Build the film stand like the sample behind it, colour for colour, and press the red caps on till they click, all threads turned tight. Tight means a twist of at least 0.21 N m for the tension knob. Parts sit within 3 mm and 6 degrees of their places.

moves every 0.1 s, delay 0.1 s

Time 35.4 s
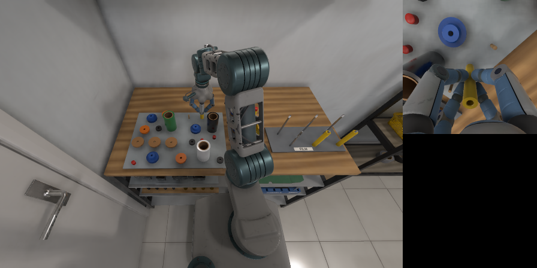C555 R501650395500600500502500600015t500484657i517500657m500517657r483500657e524555334 E502555

R507460497
R518458493
R530461488
R537466485
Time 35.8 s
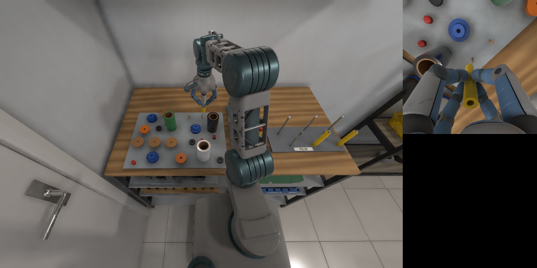C555 R504635394500600501502499600015t500484657i517500657m500517657r484500657e528552328 E502555

R541471483
R543472483
R543472482
R543472482
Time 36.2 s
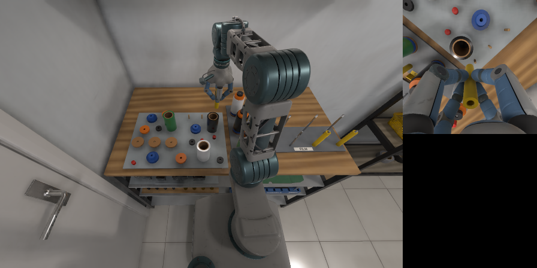C555 R521621387500600501502499600015t500484657i517500657m500517657r484500657e537548317 E502555

R544475482
R546479482
R547486481
R548496480
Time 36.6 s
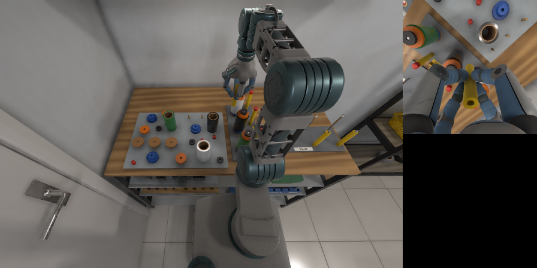C555 R537612381499600501502499600015t500484657i517500657m500517657r484500657e545546308 E502555

R549503479
R550506480
R550507480
R549507480e517501486
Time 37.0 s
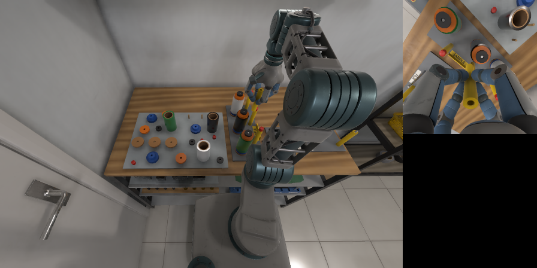C555 R557610372499600501502499600015t500484657i517500657m500517657r484500657e552546300 E502555

R549507479
R549507479
R549507480
R549507480
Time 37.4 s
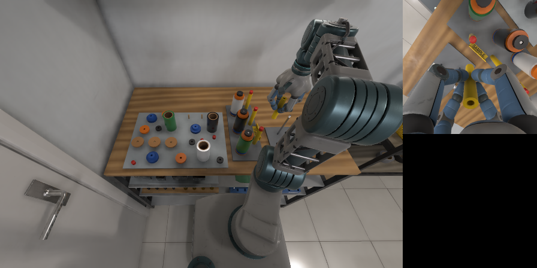C555 R581614363499600500502500600015t500484657i517500657m500517657r484500657e559546294 E502555

R547507480
R543507482
R536506485
R528505489
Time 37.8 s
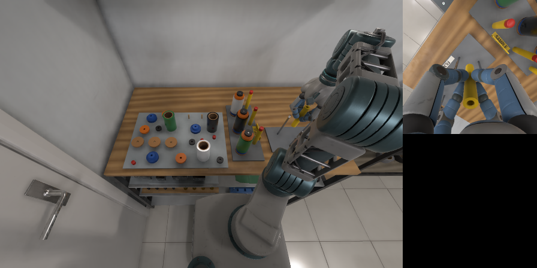C555 R599616356499600500502500600015t500484657i517500657m500517657r484500657e565546293 E502555

R517503493
R507501497
hold
hold
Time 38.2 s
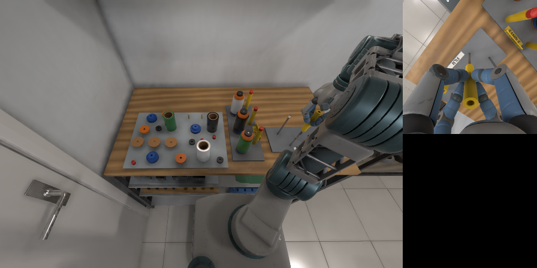C555 R609618352499600500502500600015t500484657i517500657m500517657r484500657e568546293 E502555

R499503500
R499506500i485501492
R499510500
R500512500
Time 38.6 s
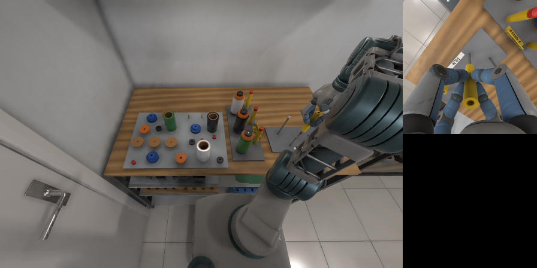C555 R609619352500600500502500600015t500484657i517500657m500517657r484500657e568546293 E502555

R500508500
hold
hold
R500514500
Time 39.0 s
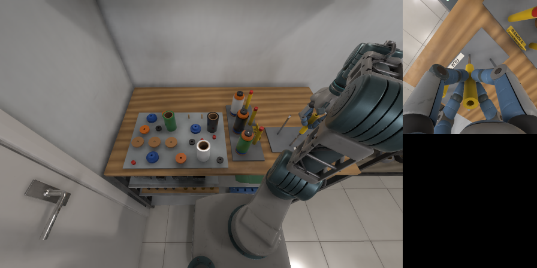C555 R609623352500600500502500600014t500484656i517500657m500517657r484500657e569546293 E502555

R500530500
R500542500
R500547500
R500544500
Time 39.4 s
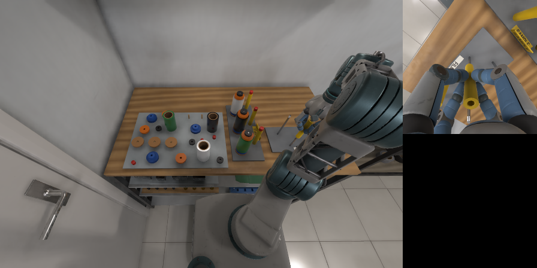C555 R609634352500600500502500600014t500484656i517500657m500517657r483500657e570546296 E502555

R500537500
R499525500
R499514500
R500506500
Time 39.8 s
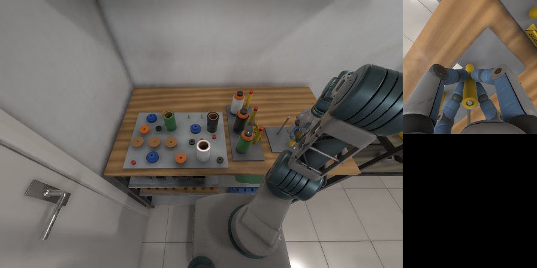C555 R609650352500600500502500600014t500484657i517500657m500517657r483500657e574547301 E502555

hold
R500500500
hold
hold
R500500500500502500500t500504498i492500496m500493497r508500496
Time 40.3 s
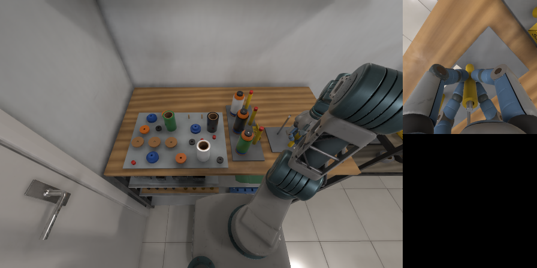C555 R609651352500600500502500600014t500484656i517500657m500517657r483500657e575547302 E502555

Rt500501500i501500500m500499500r501500500
R500499500500502500500t500498500i502500500m500502500r498500500
R500498500t500496500i504500500m500504500r496500500
R499491500500499500500t500489500i511500500m500511500r488500500
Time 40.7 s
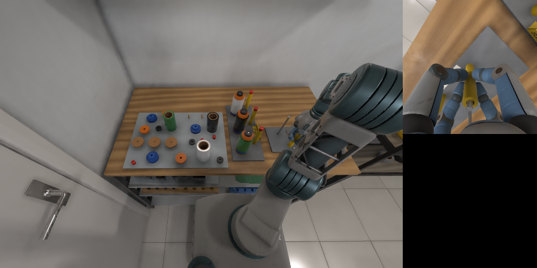C555 R609651352500600500505500600018t500482657i519500658m500519657r482500658e574547302 E502555

R497481500500498500500t500476500i523500500m500523500r476500499
R496469500t500471500i529500500m500529500r470500500
R495461501t500478500r477500500
R493453501500501500500m500513500r487500500
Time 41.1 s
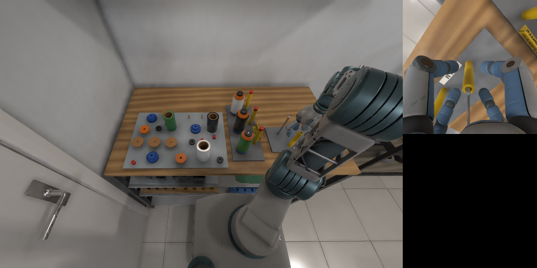C555 R608641352500600501503499600067t500456657i542500658m500542658r458500658e572546298 E502555

R488450500499502500500
R476456500499503500500
R464466501500505500500
R454481502500506501500
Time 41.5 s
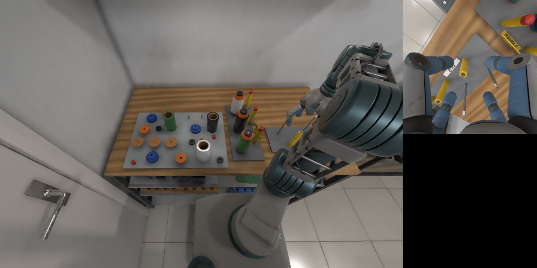C555 R600622352501600500507499600081t500450657i550500657m500550658r450500658e564546291 E502555

R448493501499507501500
R446500501499507501500
R445501501500507500500
R445501501500507500500
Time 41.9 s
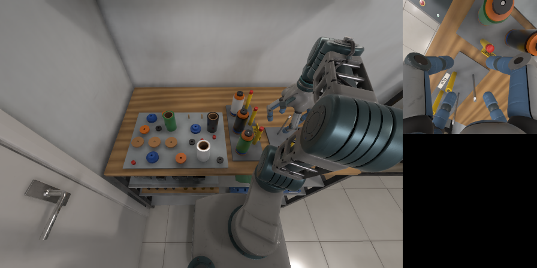C555 R579619352500600500517500599081t500450657i550500657m500550658r450500658e555547285 E502555

R445502501500507501500
R446502502500507501500
R446502501500507501500
R445502501499507501500
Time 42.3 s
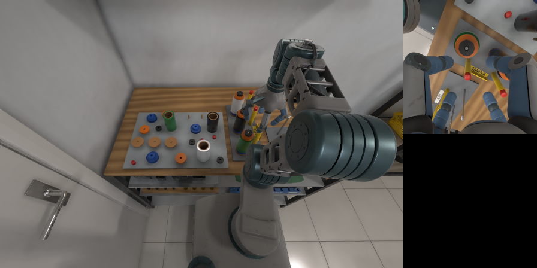C555 R556620352501600501527499596081t500450657i550500657m500550658r450500658e548549281 E502555

R446502501500507501500
R447504502500507501500
R447507501500507501500
R447511502500507501500
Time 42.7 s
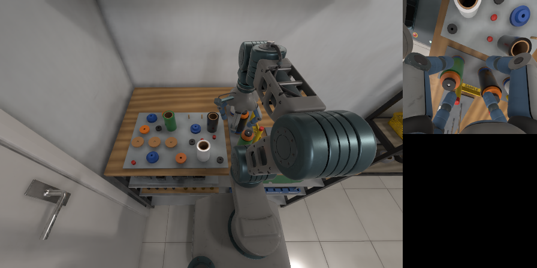C555 R533621352501600500537500593081t500450657i550500657m500550658r450500658e542550281 E502555

R447514501500507501500
R448515501500507501500
R449516502500507501500
R449517502501506501500
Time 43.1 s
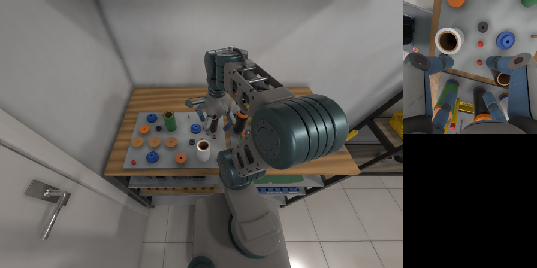C555 R513626352501600500546500589081t500450657i550500657m500550658r450500658e535548285 E502555

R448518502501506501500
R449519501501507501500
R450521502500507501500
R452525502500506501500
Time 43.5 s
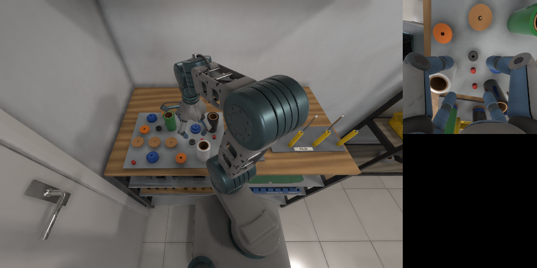C555 R489635353501600500556500583081t500450657i550500657m500550658r450500658e525546293 E502555

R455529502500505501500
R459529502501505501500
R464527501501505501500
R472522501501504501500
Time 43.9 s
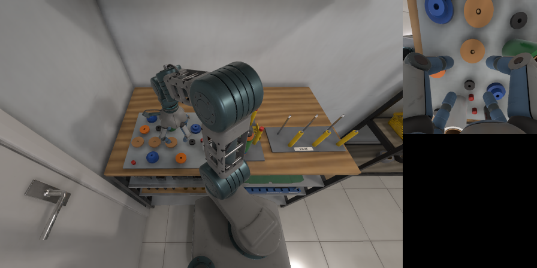C555 R471646353501600500562500578081t500450657i550500657m500550658r450500658e511547302 E502555

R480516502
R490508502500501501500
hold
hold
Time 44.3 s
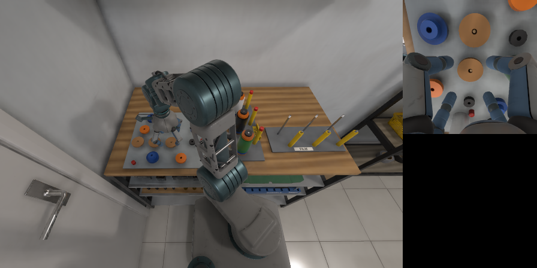C555 R463652353500600500565500576081t500450657i550500657m500550658r450500658e503549307 E502555

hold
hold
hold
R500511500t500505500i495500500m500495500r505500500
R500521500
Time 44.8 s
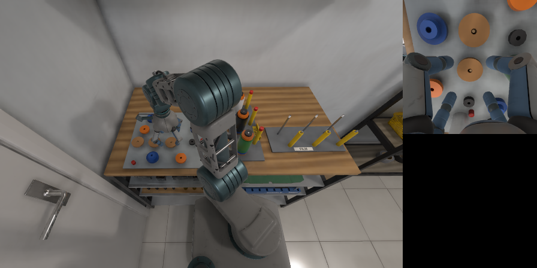C555 R463652353500600500565500576081t500450657i550500657m500550658r450500658e503549307 E502555

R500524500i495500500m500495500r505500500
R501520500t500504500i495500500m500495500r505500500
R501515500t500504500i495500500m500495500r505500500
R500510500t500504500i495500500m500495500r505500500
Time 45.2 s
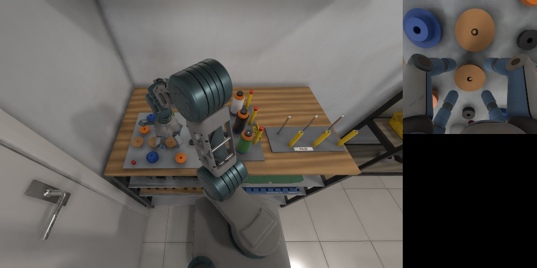C555 R463661353500600500565500576071t500455657i545500658m500545658r455500658e500550311 E502555

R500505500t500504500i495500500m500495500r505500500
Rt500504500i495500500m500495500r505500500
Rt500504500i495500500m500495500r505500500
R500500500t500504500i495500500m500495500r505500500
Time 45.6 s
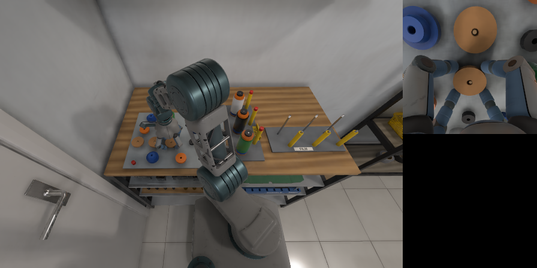C555 R463664353500600500565500576059t500461657i539500657m500538658r461500658e499551312 E502555

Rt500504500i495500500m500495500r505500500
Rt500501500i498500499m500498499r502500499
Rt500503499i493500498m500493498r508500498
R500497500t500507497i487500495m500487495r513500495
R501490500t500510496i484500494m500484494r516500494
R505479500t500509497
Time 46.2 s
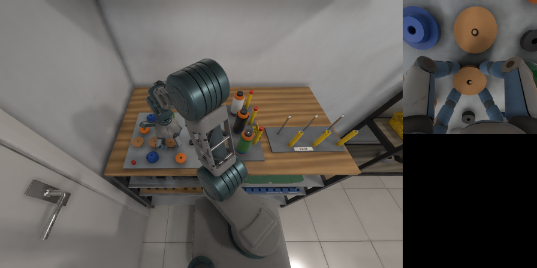C555 R463664353500600500565500576054t500463657i536500657m500536658r464500658e499551312 E502555

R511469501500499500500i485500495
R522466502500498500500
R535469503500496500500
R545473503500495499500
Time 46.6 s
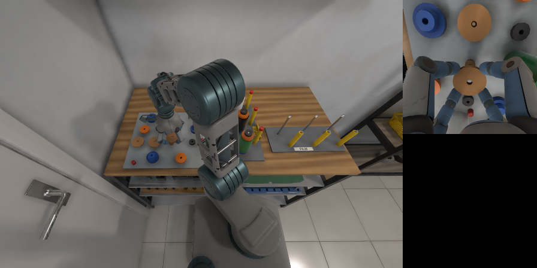C555 R466654354499600500564500577052t500464656i535500657m500535657r465500657e507548306 E502555

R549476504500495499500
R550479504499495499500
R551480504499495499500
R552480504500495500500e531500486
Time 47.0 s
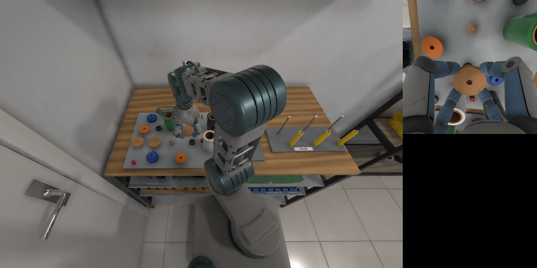C555 R488641355500600500558500582052t500464656i535500657m500535657r465500657e521546299 E502555

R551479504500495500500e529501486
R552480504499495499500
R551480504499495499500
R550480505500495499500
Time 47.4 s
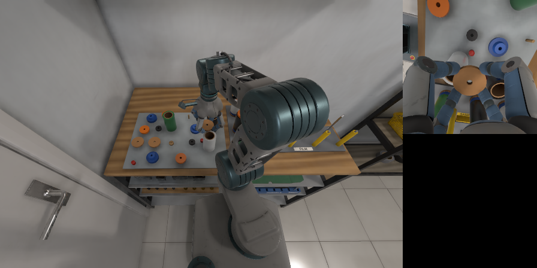C555 R506634357499600501552500585052t500464656i535500657m500535657r465500657e532546292 E502555

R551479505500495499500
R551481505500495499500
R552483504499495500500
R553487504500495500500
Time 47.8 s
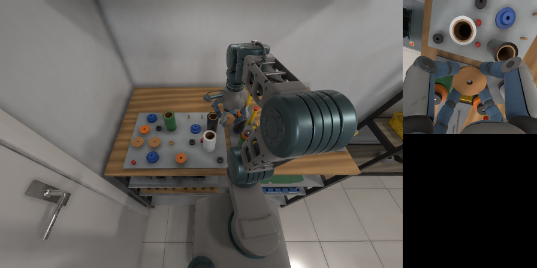C555 R531624359500600500545500589052t500464656i535500657m500535657r465500657e540547288 E502555

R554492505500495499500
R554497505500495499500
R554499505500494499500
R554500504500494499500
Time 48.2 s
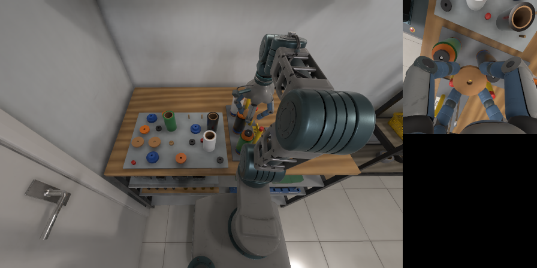C555 R551621361500600500538500592052t500464656i535500657m500535657r465500657e546547290 E502555

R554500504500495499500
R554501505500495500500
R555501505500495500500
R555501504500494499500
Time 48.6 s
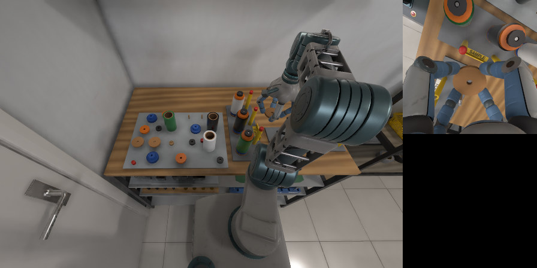C555 R574621363500600500531500595052t500464656i535500657m500535657r465500657e554546296 E502555

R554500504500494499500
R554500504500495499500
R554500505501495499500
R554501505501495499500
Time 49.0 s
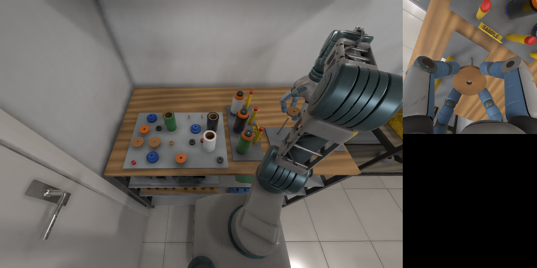C555 R600621365499600499521501598052t500464656i535500657m500535657r465500657e565546303 E502555

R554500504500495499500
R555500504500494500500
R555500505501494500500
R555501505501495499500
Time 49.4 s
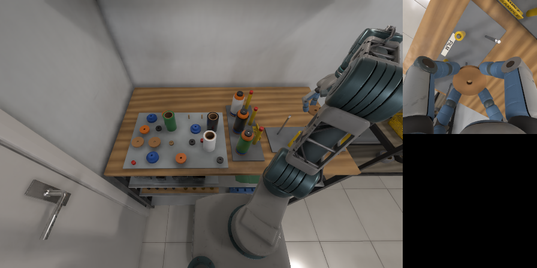C555 R620621367500600499515501599052t500464656i535500657m500535657r465500657e580549311 E502555

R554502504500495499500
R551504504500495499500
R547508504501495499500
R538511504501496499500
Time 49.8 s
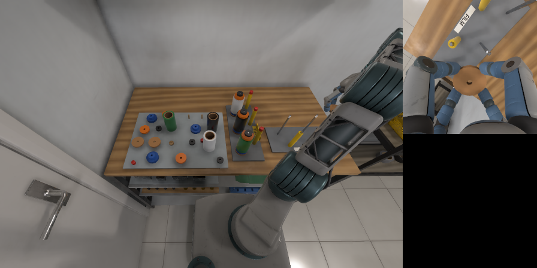C555 R643621369499600499506501600052t500464656i535500657m500535657r465500657e596557318 E502555

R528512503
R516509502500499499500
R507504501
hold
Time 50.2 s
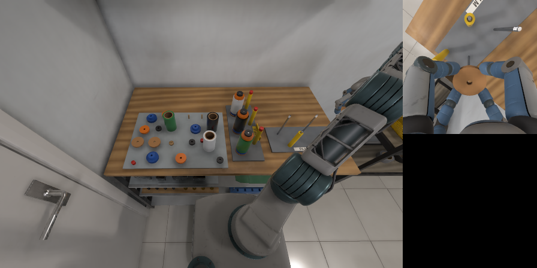C555 R658626371500600500501500600052t500464656i535500657m500535657r465500657e605564322 E502555

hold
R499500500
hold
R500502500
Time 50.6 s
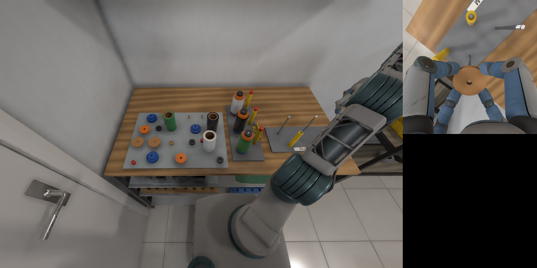C555 R658626371500600500501500600052t500464656i535500657m500535657r465500657e605564322 E502555

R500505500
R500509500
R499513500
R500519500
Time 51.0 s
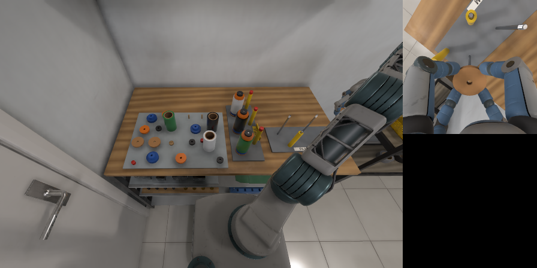C555 R658628371500600500501500600052t500464656i535500657m500535657r465500657e605564322 E502555

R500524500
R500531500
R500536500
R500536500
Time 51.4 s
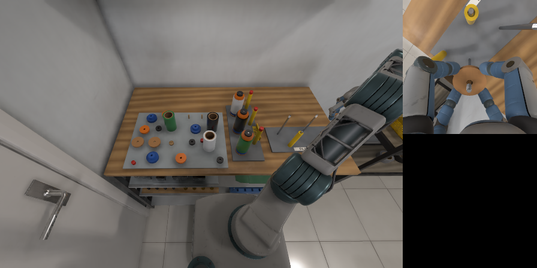C555 R659639371500600500501500600052t500464656i535500657m500535657r465500657e606565322 E502555

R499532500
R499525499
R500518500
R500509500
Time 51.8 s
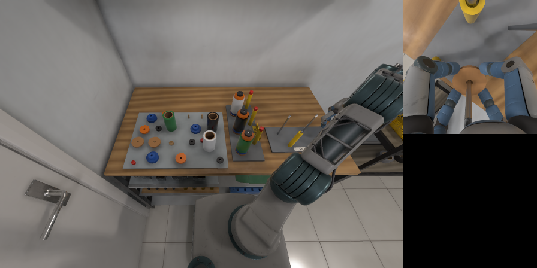C555 R658652371500600500501500600052t500464656i535500657m500535657r464500657e607567324 E502555

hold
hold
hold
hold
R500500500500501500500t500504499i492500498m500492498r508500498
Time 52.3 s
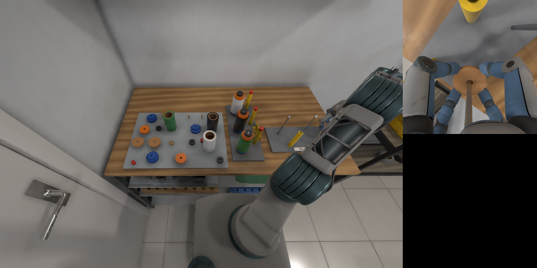C555 R658655371500600500501500600052t500464656i535500657m500535657r465500657e608568324 E502555

R500500500500502500500t500501500i499500500m500501500r499500500
Rt500498500i502500500m500502500r498500500
R500497500t500496500i504500500m500504500r496500500
R498490500500499500500t500489500i512500500m500512500r489500500
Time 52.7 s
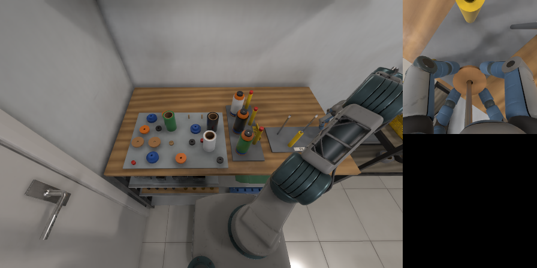C555 R658655371500600500503500600055t500463657i537500657m500537657r463500657e608568324 E502555

R496481500500498500500t500486500i514500500m500514500r487500500
R494469500500498500500t500491501i510500500m500511500r490500500
R493458500500498500500m500505500
R491450499
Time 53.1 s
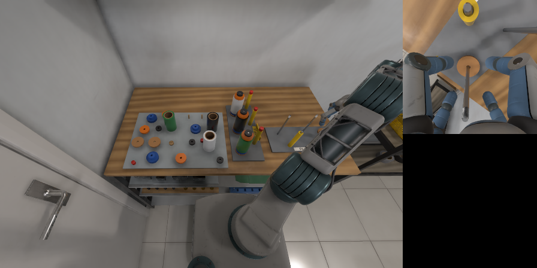C555 R657647371500600500501500600080t500450657i549500657m500549658r451500658e606565323 E502555

R489447499
R482449499500499501500
R472456499500498501500
R459471498500497500500
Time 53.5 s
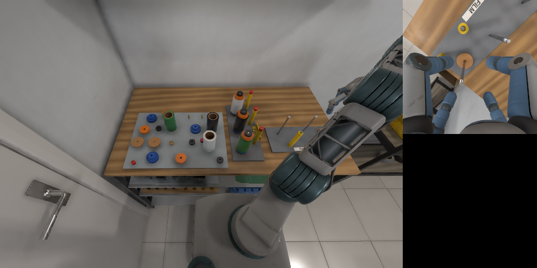C555 R652626370500600500499500600081t500450658i550500657m500550658r450500657e600560320 E502555

R449486497500496500500
R444496496499495501500
R444501496499495501500
R444503497500496500500
